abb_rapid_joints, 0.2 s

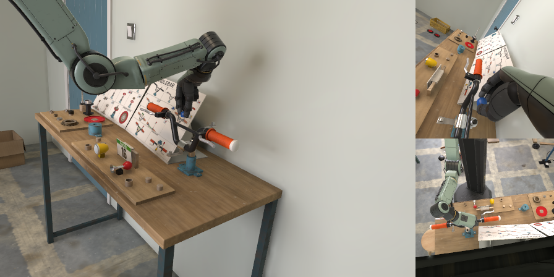R joints -21 28 82 38 -102 -72, 553 316 223, 0 1 -100, -25 97 1, 16, tips 20 38 149, 30 73 150, 8 73 150, -13 51 67. Torso joints 794. Base. Camera 450 -727 498, 17 93 -33, 98 -15 11
MoveAbsJ [-20.8,28.3,82.1,38.4,-102.0,-72.3], vmax, fine, tool0;
g_MoveTo 16.0;
Set_thumb [19.6,37.6,148.8];
Set_index [30.3,72.6,149.8];
Set_middle [8.5,72.7,149.7];
Set_ring [-13.3,51.3,67.2];
Set_torso [793.7];
Set_base [0.0,0.0,0.0];

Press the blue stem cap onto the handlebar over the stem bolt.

MoveAbsJ [-19.2,33.0,70.6,38.7,-101.2,-82.1], vmax, fine, tool0;
g_MoveTo 1.2;
Set_thumb [21.8,69.7,136.6];
Set_index [27.9,57.2,144.3];
Set_middle [6.8,56.0,141.9];
Set_ring [-13.3,50.5,67.7];
